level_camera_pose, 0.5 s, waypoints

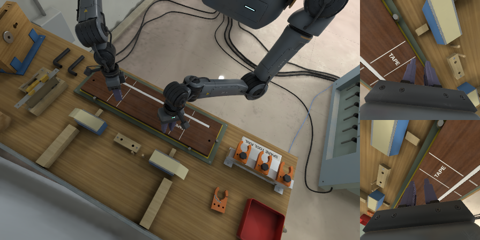R -196 724 438, 7 97 -23, -23 24 94, 24. L 28 735 295, -9 97 -22, -92 -16 -36, 24. Base. Camera 812, 10 90 41, 99 -11 0
R451681360507597477477524594024 L507684324491597478408484464024 B500500500

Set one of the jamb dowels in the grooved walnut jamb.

R447680340480590462429514569024 L491684306483588456402490517024
